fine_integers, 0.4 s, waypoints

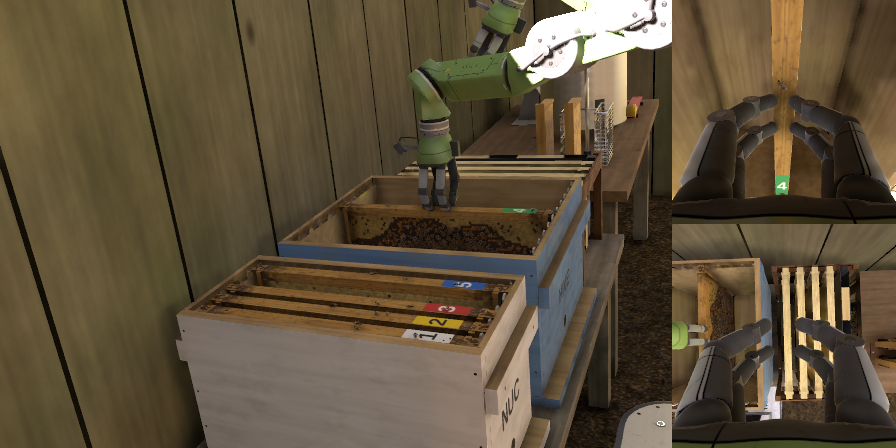R 548 -276 1045, 50 0 -87, -1 -100 0, 25, tips 18 -21 147, 18 21 147, -18 21 147, -18 -21 147. L 565 5 807, 0 0 -100, 0 -100 0, 11, tips 18 12 144, 18 -15 145, -18 -15 145, -18 15 145. Base. Camera 73 1298 1276, 47 -82 -33, -88 -46 -13
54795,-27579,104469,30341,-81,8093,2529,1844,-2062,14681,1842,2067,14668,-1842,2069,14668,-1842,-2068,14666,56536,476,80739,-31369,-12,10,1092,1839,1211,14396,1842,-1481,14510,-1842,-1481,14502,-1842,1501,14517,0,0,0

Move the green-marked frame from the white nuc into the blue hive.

54782,-27581,104500,30344,-82,8099,2510,1844,-2062,14685,1842,2050,14718,-1842,2050,14718,-1842,-2050,14716,56505,456,80811,-31397,11,-16,2301,1839,2121,14659,1842,-2075,14669,-1842,-2077,14654,-1842,2108,14671,2,5,-2
